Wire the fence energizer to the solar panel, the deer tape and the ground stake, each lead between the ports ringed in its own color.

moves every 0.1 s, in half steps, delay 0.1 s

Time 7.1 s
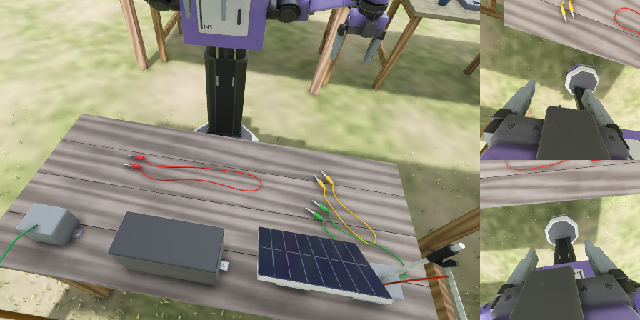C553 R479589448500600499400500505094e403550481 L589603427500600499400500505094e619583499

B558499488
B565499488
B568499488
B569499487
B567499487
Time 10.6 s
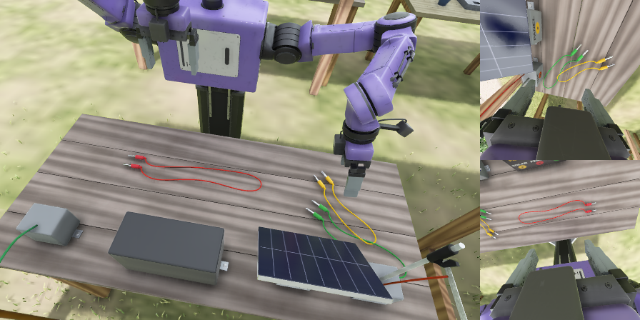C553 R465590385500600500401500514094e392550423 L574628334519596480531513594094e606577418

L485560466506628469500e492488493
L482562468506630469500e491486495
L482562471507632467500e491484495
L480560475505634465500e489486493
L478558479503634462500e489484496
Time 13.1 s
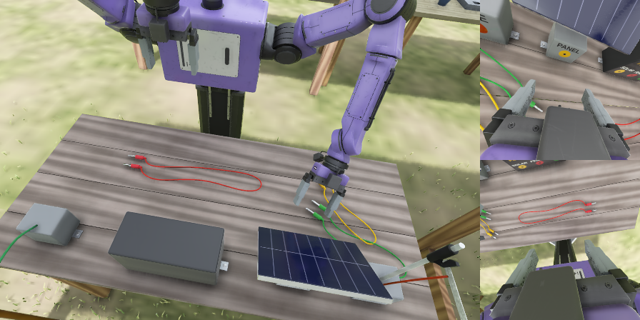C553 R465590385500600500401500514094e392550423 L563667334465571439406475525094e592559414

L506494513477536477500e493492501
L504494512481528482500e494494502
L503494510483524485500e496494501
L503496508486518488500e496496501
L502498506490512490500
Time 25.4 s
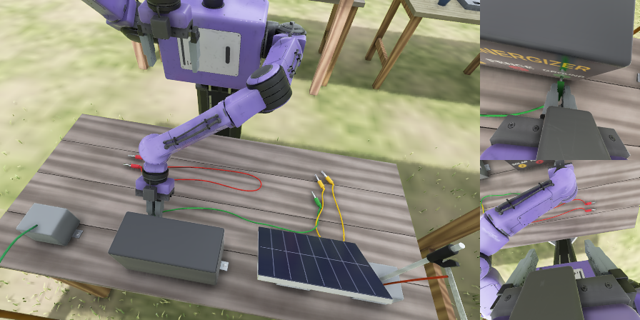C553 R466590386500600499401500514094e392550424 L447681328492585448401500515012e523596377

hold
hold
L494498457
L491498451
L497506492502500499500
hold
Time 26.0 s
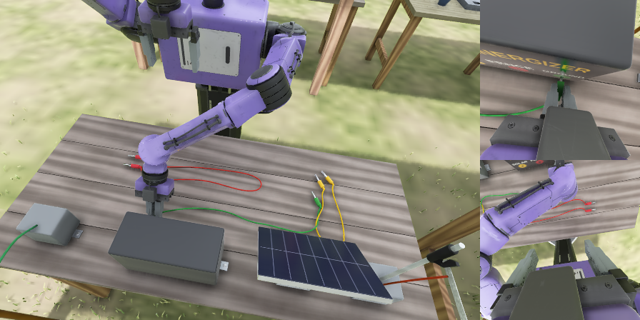C553 R466590386500600499401500514094e392550424 L447681327492586449401500515013e522596377

hold
hold
hold
hold
L499502511500502503500
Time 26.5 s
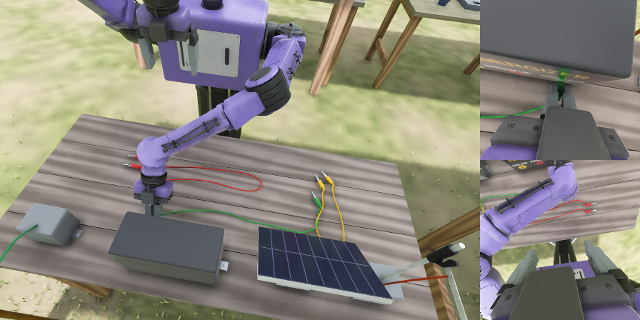C553 R465590384500600500401500514094e392550423 L447681326493585448401501515012e522596377

L500500513497502502500
L500500516
L501500517
hold
L501500520
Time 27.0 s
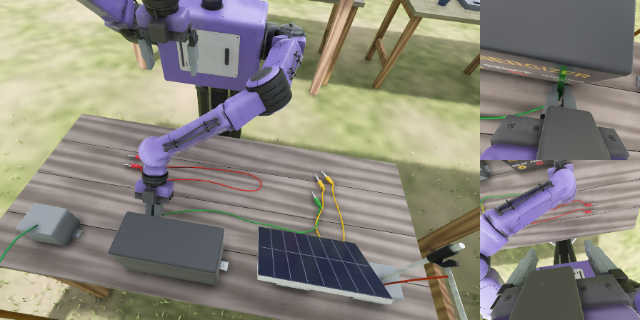C553 R465590384500600500401500514094e392550423 L447681326492584447401500515012e523595377

hold
hold
L501500520503502500518
hold
hold
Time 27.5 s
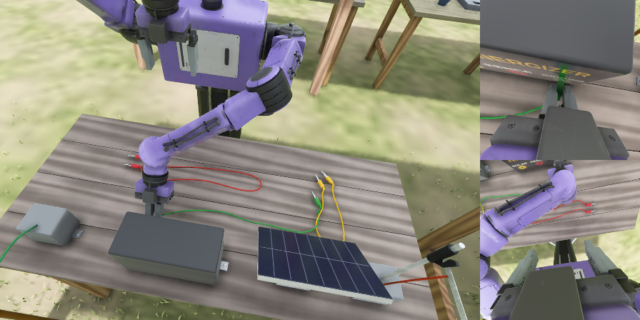C553 R465590384500600500401500514094e392550424 L447682327491584447401500516029e523595377

hold
hold
Le483478508
Le465458517
Le453442527
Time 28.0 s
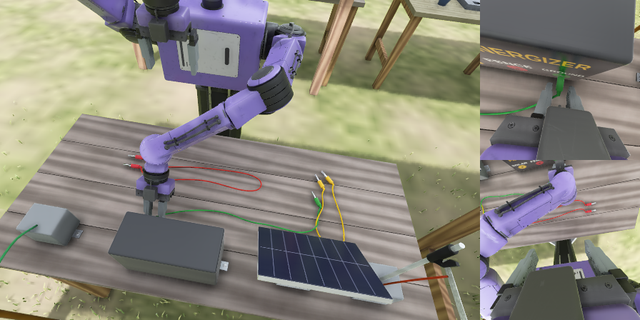C553 R465590384500600500401500514094e392550424 L447681328491585448401499516030e523594377

Le449446533
Le447450537
L502494503e455458533
L503484510
L507474522
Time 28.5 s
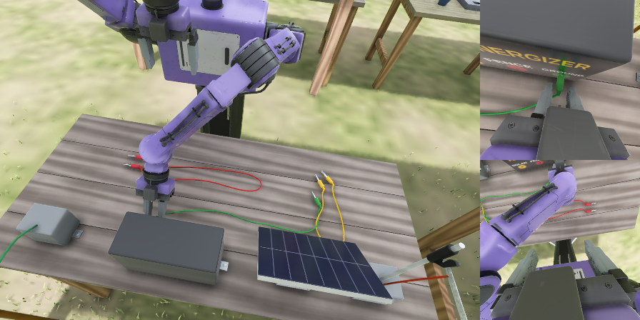C553 R465590385500600500401500514094e392550424 L447681328491584447401499516030e512582384

L512466531500504500500
L525466531500512500500
L540474527500524500500
L555484521500534500500
L564492516500540500500
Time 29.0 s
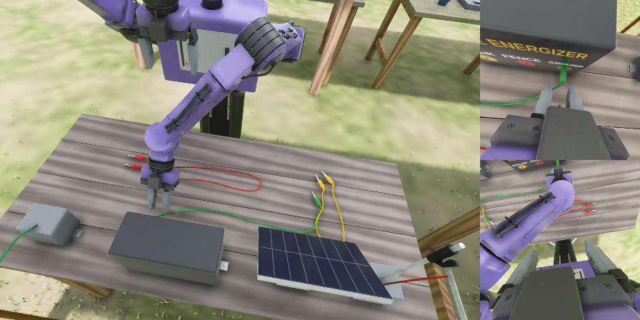C553 R465590385500600500401500514094e392550423 L451674334487584448403499522030e516572386

L567498511500544500500
L569500509502544499500
L569502509502546499500
L570500511500546500500
L571502512500546500500
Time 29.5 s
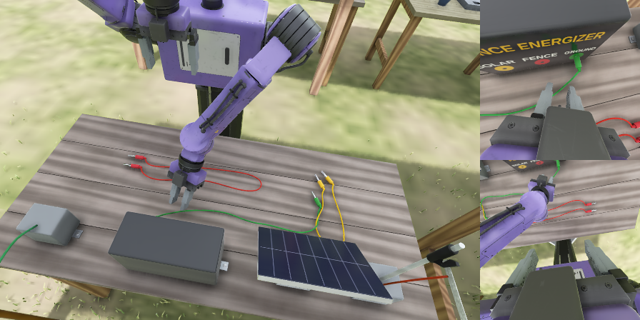C553 R465590385500600500401500514094e392550423 L466673337471584455415499553030e533565385

L571502512500544500500
L570502511502544499500
L570502511502544499500
L571500510500546500500
L573502511500546500500
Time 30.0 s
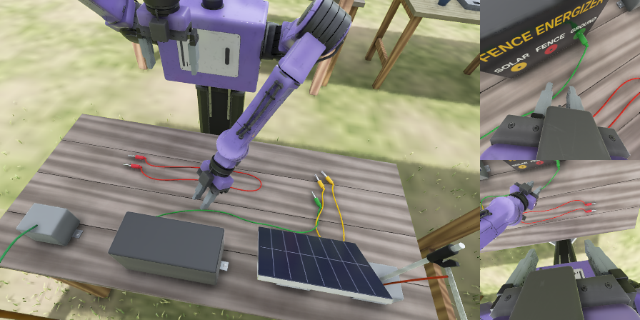C553 R465590385500600500401500514094e392550423 L482674340457584468439499579030e546561387

L573502511500546500500
L574502513502544499500
L573500511500544500500
L572500514500546500500
L574502513500546500500e518502501
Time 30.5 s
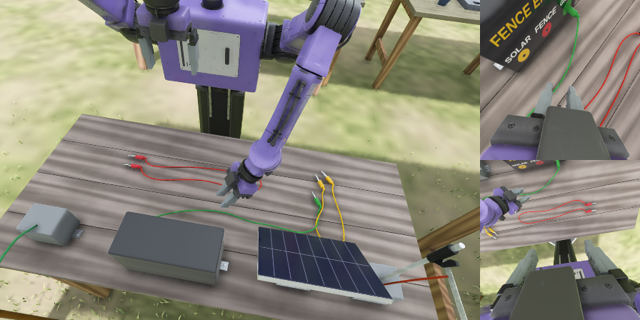C553 R465590385500600500401500514094e392550423 L498674342448584484470500595030e551558390

L574502513502546499500e514504499
L574502510502546499500e516508498
L574502513500546500500e525512496
L574502513500544500500
L575500514500544500500
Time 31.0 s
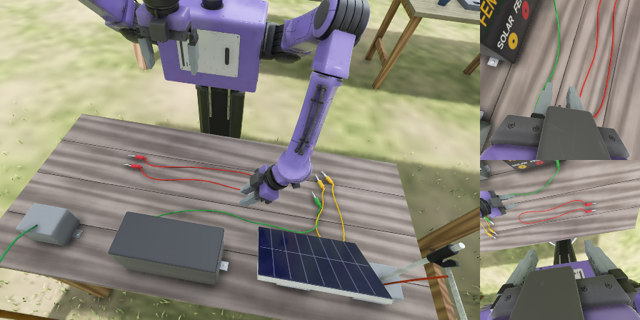C553 R465590385500600500401500514094e392550424 L515674345446584504506500600030e556559390

L576500512502544499500
L576500512500546500500
L576502512500546500500
L578502512500546500500
L578502512502546499500e512518493
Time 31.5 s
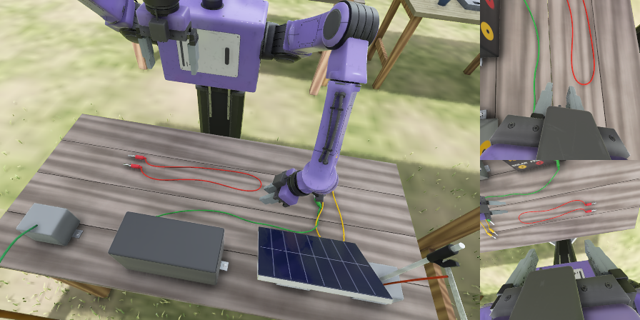C553 R465590385500600500401500514094e392550424 L532674348451584522540500592030e562563389

L578500512499546498500e511518491
L577502510499546498500e509518493
L579500509500544500500e514520492
L579500506502544499500
L578500505502546499500
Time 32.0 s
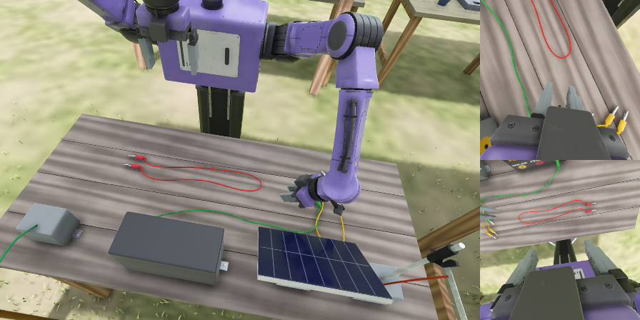C553 R465590385500600500401500514094e392550424 L549675351461584537570500572030e566567387

L578502502500546500500
L577502500500546500500
L578502499500546500500
L577502497499546498500
L572504497499542498500
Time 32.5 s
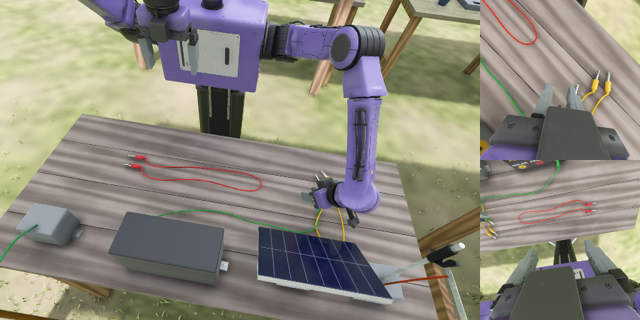C553 R465590385500600500401500514094e392550424 L567675351477584549590500543030e569572386

L562504497499536498500
L546508500500530500500
L528514500500520500500
L512520498500512500500
L497522500
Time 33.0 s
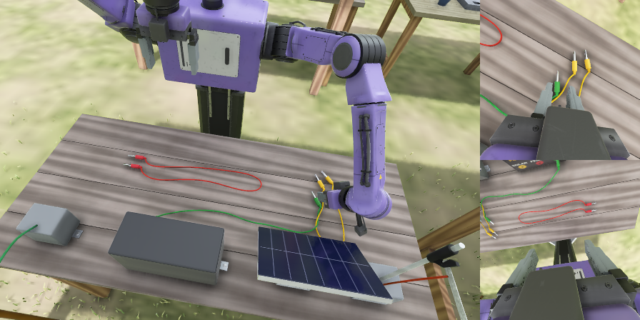C553 R465590385500600500401500514094e392550424 L580676351491584553598500517030e571576385

L492518499
hold
hold
hold
L506498513e496492501
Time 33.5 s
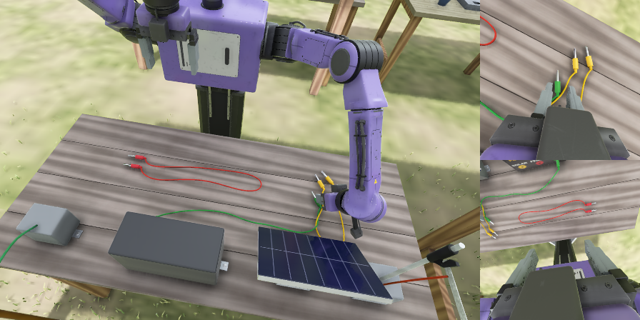C553 R465590385500600500401500514094e392550424 L579680351492584553599500515030e570578383

L511498527e501482507
L520498548502500499500e511472517
L527496560e531468529
L527498563e542472533
L524498555e539478533
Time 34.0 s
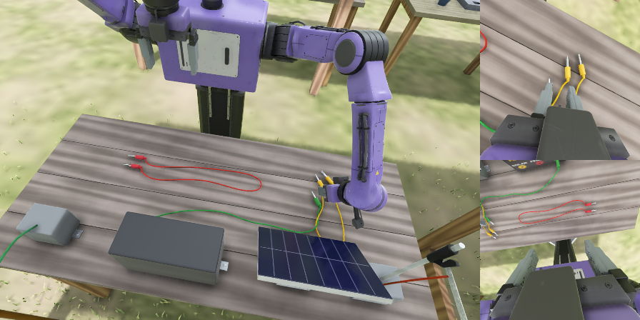C553 R465590385500600500401500514094e392550423 L583679359492584553599499515030e572574386

L515498539e529486523
L511498524e521494517
L504498512
hold
hold
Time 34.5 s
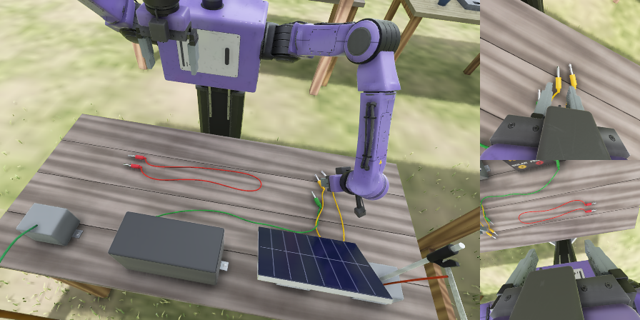C553 R465590385500600500401500514094e392550424 L586679366492584553599499515030e579570392

hold
L498504501501498502500
L498510504501492502500
L499520511501486502500
L498526514500480500500
L498532517500478500500
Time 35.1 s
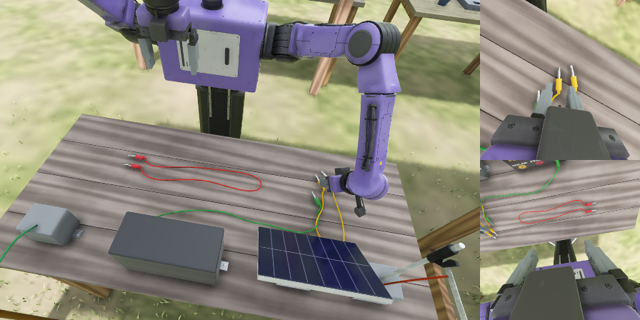C553 R465590385500600500401500514094e392550424 L586681367489584553598500521030e579571392

L497534515500480500500
L497534510501486502500
L499532506
L500526503
L500516500
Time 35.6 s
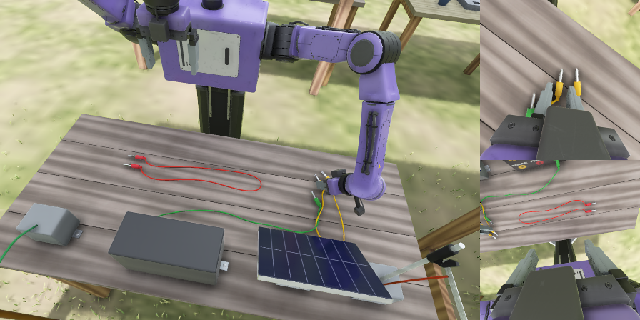C553 R465590385500600500401500514094e392550424 L585689370482583552595500532030e582577391

L500508500
hold
hold
L500500500499500498470
hold
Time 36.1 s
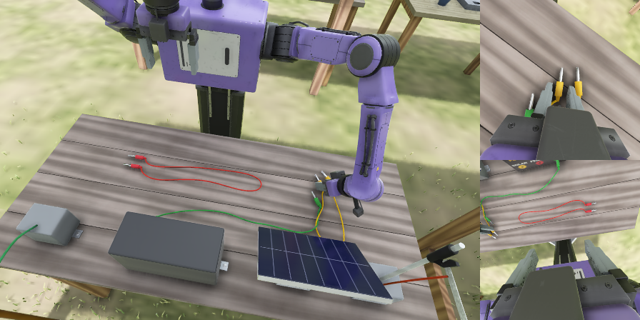C553 R465590385500600500401500514094e392550424 L585690370482583552595500532029e582578390

hold
hold
L499498498
L498490497
L495478494
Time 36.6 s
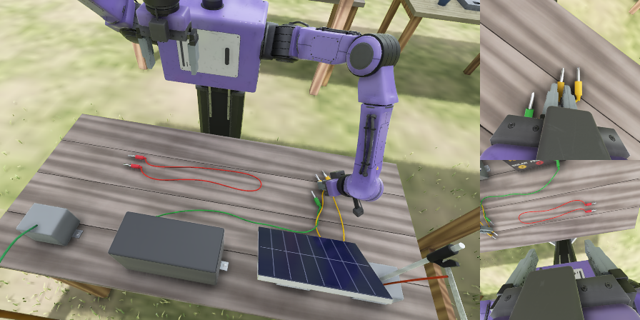C553 R465590385500600500401500514094e392550424 L585690370483584552595500532012e582577390

L493458491500498500500
L486440486500496500500
L471428480501492502500
L452428475501486502500
L423444474501476502500
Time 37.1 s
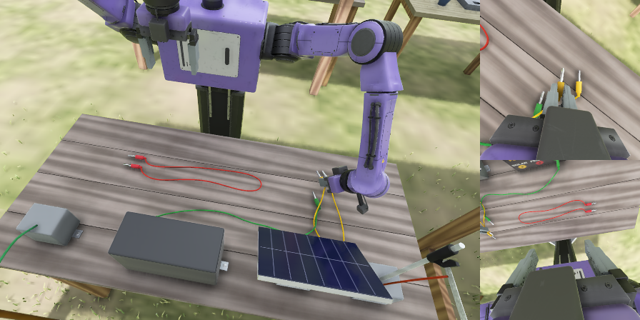C553 R465590385500600500401500514094e392550424 L580677366480584551593500536012e580569394

L400466477500468500500
L388492484500464500500e467482490
L393514488500466500500e468494485
L413536493501472502500
L436552500501478502500
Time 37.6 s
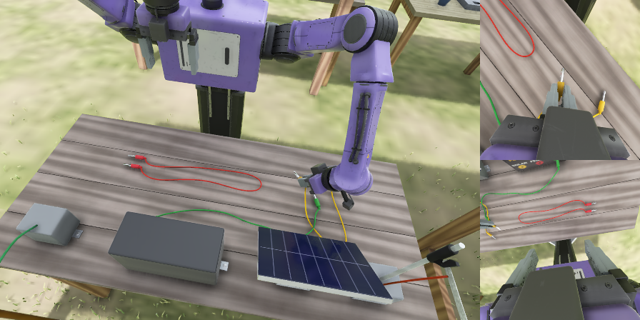C553 R465590385500600500401500514094e392550424 L560675362470584546583500556012e575565393

L463558504498486501500
L482558506
L493550508
L498542507500498500500
L499528506
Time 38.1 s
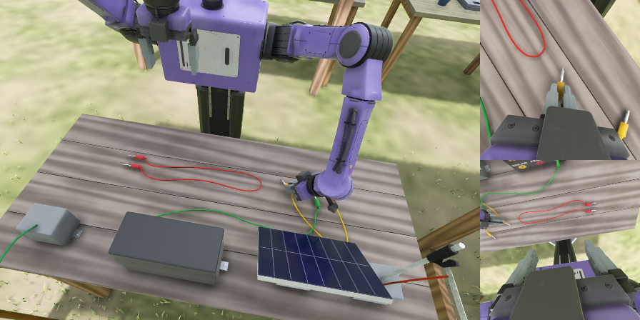C553 R465590385500600500401500514094e392550424 L553687363466583543578500562012e573571388

L500518503
hold
hold
L500500500
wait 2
L500500500499500498518
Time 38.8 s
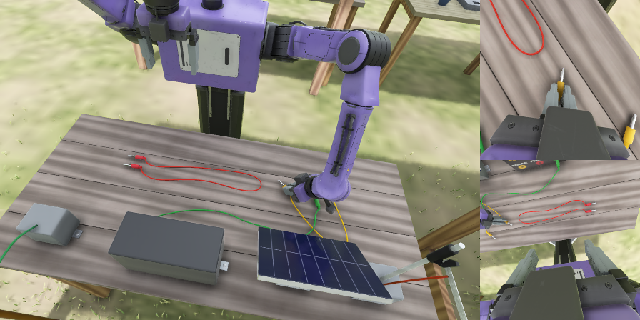C553 R465590385500600500401500514094e392550424 L553690364465583543578500563012e574574387

L501498502
L503490500
L508480497
L518468491500502500500
L530462486500506500500
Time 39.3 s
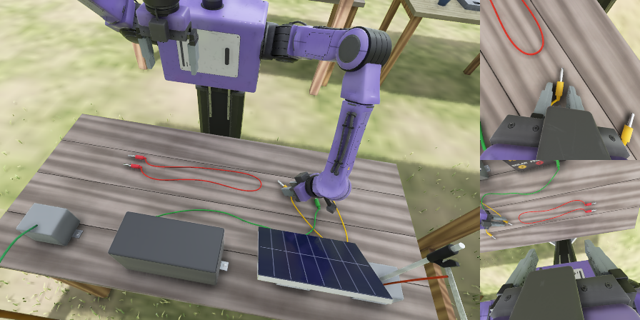C553 R465590385500600500401500514094e392550424 L554689364466584542578500563030e574573388

L548458480500518500500e499488506
L561462474502528499500
L570466472502538499500
L572472471500540500500
L572476468500540500500
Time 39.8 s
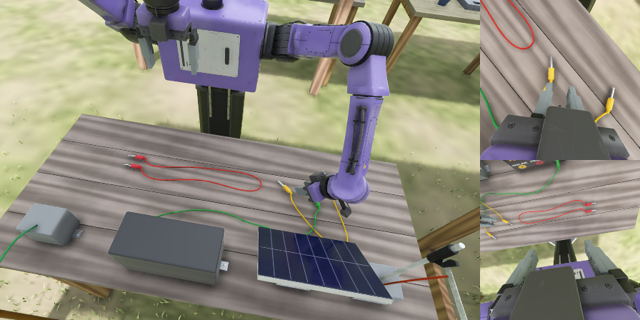C553 R465590385500600500401500514094e392550424 L564680359473584547586500551030e574571389

L568478467500538500500
L558482464502534499500
L544488465500528500500
L522502470500520500500
L505514478500512500500
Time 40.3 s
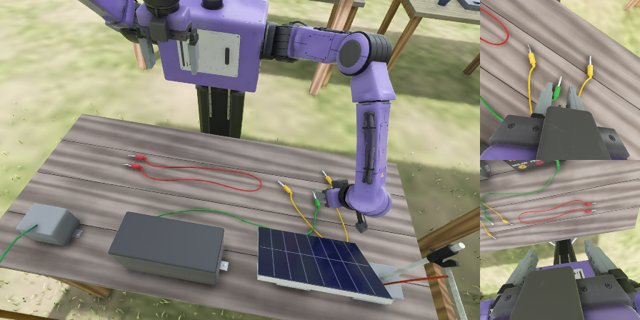C553 R465590385500600500401500514094e392550424 L579675352486584553597500525030e574576386

L494522489
L491520495
L493514501
hold
hold
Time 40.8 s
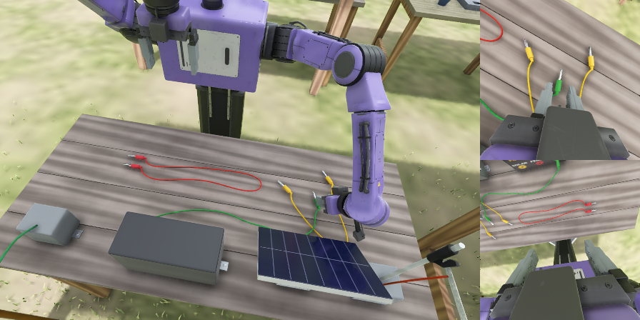C553 R465590385500600500401500514094e392550424 L578679349489584554598500520030e573581384

hold
L498508501500502500500
L498520504500504500500
L498536507
L499544506497504500500
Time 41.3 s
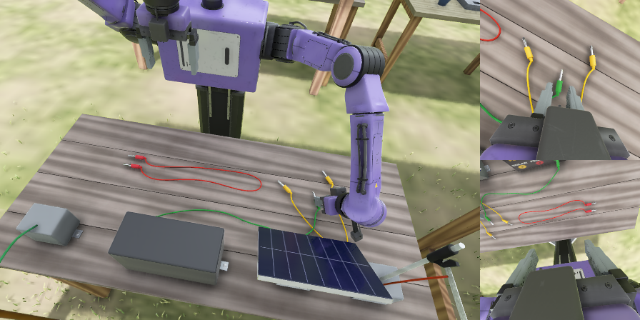C553 R465590385500600500401500514094e392550424 L578682349490584554598500518030e573582383

L498544504497504500500
L500536503
L500524503
L500516500500500500500
hold
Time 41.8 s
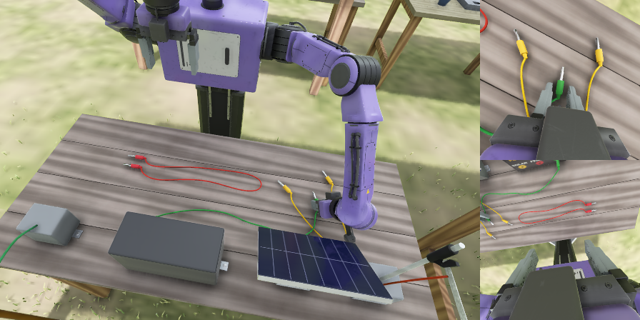C553 R465590385500600500401500514094e392550424 L578690350491584553599500516030e572586382

hold
hold
L500500500500500500470
hold
hold
hold
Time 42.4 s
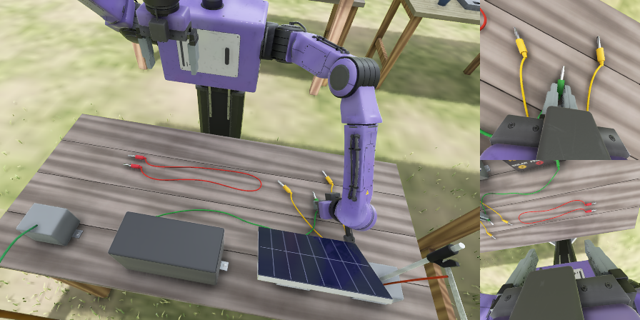C553 R465590385500600500401500514094e392550424 L578690350491584553599500516012e572587381

L500498500
L500490503
L499478506
L499460508500498500500
L496448511500496500500
L485448510500488500500e500454516
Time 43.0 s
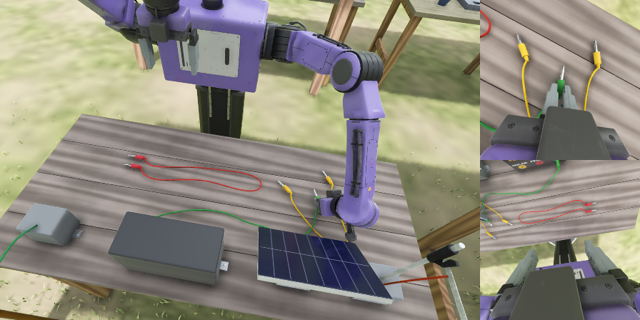C553 R465590385500600500401500514094e392550424 L578684351491584553599500517012e573582383

L471458508500478500500
L455472505502468499500
L446482502501462502500
L440488502501458502500
L437492501501454502500
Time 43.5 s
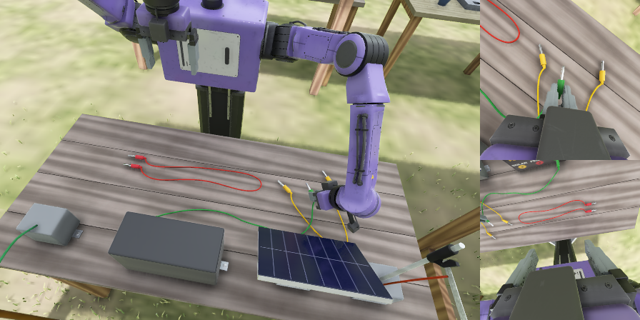C553 R465590385500600500401500514094e392550423 L570678352481584550593500536012e573575386

L436492500500454500500
L436494500500454500500
L438494499500454500500
L438494499500454500500
L438494496500454500500e492474512
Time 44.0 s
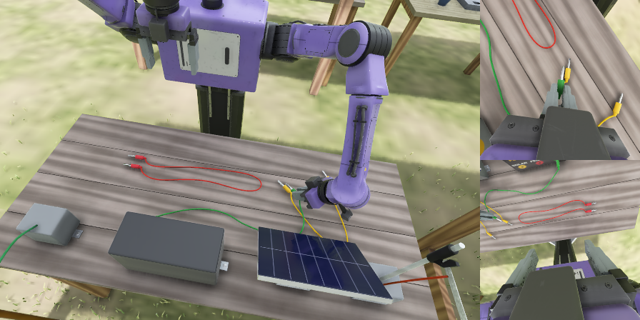C553 R465590385500600500401500514094e392550423 L555677352464584540574500567012e573571388

L438494496498454501500e492474512
L439494497498454501500
L438492496498454501500
L439494497500454500500
L441494496500454500500
